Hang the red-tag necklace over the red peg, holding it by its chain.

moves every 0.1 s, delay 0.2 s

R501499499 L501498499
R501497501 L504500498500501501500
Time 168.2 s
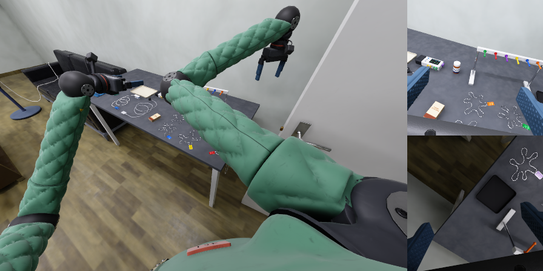C545 R581571422500600500406500466110e478556364 L419567407535529589592503462110e358636276

R500493505501500500500e499490500 L509503497500502502500e501500501
R498486512502500500500e498475499 L517508495500503504500e503502501
R496478518504500500500e499474499 L524512493499504506500
R494471524505500500500e504479502 L533517490499506508500
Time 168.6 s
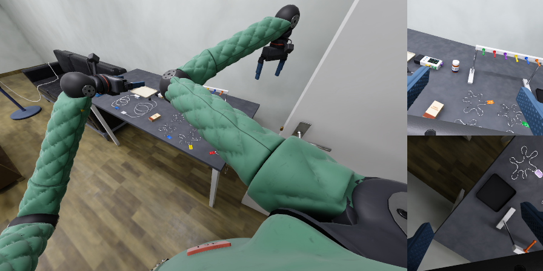C545 R580569423500600501406500466110e478555363 L421568406536530588592505460110e357636276

R493465531506500500500 L540522488499508510500
R492461536506500500500 L546527488498510512500
R491458539507500500500 L549528487498510512500
R490458539507500501500 L549528486498510512500
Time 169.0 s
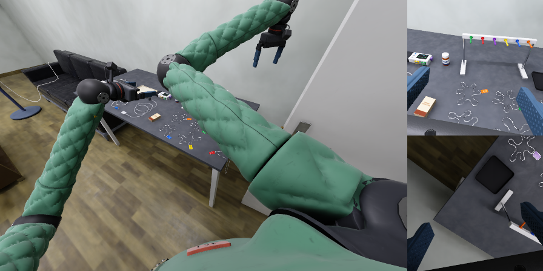C545 R577557435500600508406503466110e479543364 L435577402540536584586515452110e359637276

R490457538508500501500 L549529485498510513500
R490457538508500500500 L548528485498511513500
R490456538508500500500 L549528485498511513500
R489457539508500500500 L548528485498510512500
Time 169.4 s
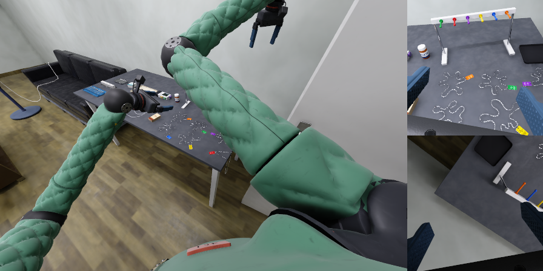C545 R572539452500599517406506466110e484533366 L455589396544546577574529440110e361637279

R490457539508500500500 L548528485499510512500
R489455539508500500500 L549530485498511513500
R490455538508500501500 L548530485498511513500
R489456538508499501500 L546529485498510512500
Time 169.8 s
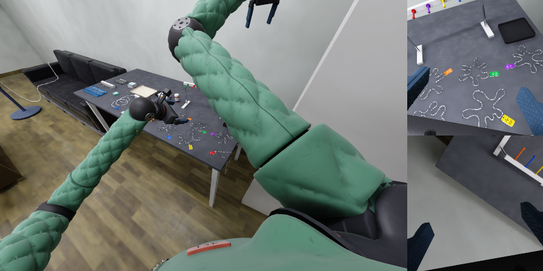C545 R568522469501596527406510467110e490522367 L475602390546555569558540429110e366637285

R489456539508499500500 L546530485498510512500
R489456539508500500500 L545532485498509512500
R489456538508500501500 L543533486499509511500
R489457536508500501500 L542534486499508510500
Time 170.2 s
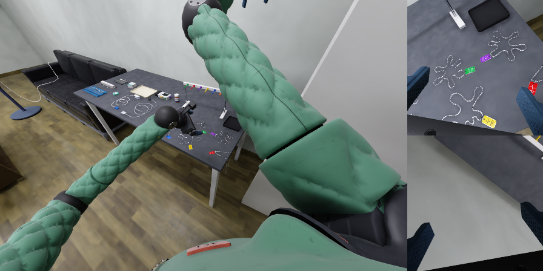C545 R564506483500594535406512468110e501511369 L492613385545564562541546422110e374637292

R488457536508500500500 L541536486499508510500
R490463531507500500500 L538536487498507509500
R491467525506500500500 L537536488498507508500e526508509
R493476517 L532531489499506507500e524507507
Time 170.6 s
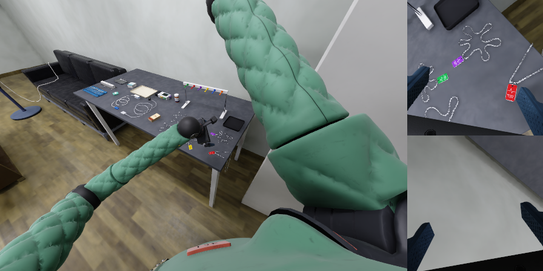C545 R559487501501589545406516470110e517499371 L512631379541573555522550417110e384638298

R494483510504499501500 L527526490499506506500e520505506
R496491503 L520518492500504505500
L512512494500503503500
L506506496
